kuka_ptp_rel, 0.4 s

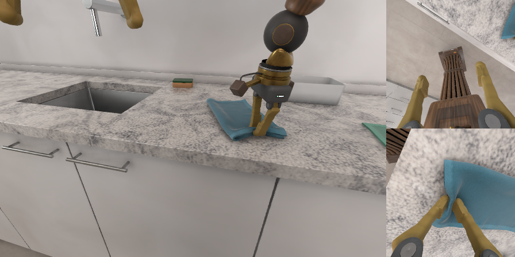R joints 136 30 -5 113 -59 -18 -37, 420 -388 1004, 11 -4 -99, 92 -38 12, 10. L joints 122 2 75 83 123 82 -105, 426 -59 1226, 0 0 -100, 0 -100 0, 100. Torso joints 535. Camera 169 -47 1206, 76 -46 -47, -52 -86 1

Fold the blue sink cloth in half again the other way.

R: PTP_REL {A1 -0.37, A2 0.95, A3 1.00, A4 -1.40, A5 0.55, A6 -1.47, A7 -1.23}
R: GRIP(6.4)
L: PTP_REL {A1 -0.02, A2 -0.04, A3 0.00, A4 -0.07, A5 0.00, A6 0.02, A7 -0.03}
